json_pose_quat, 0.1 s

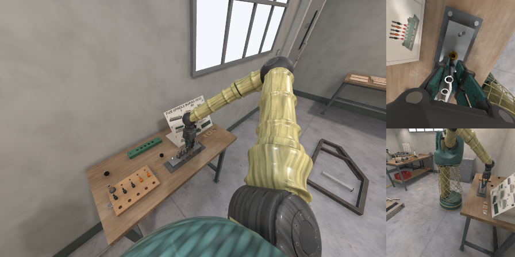R 613 -465 910, 0 0 -100, -100 -2 0, 17. Base. Camera 114 -57 1608, 57 -51 -64, -66 -75 0
{"arm": {"position": [0.613, -0.465, 0.910], "rotation": [0.000, 0.715, -0.700, -0.002], "gripper": 0.017}, "base": [0.000, 0.000, 0.000]}

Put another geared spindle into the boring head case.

{"arm": {"position": [0.613, -0.466, 0.910], "gripper": 0.028}}
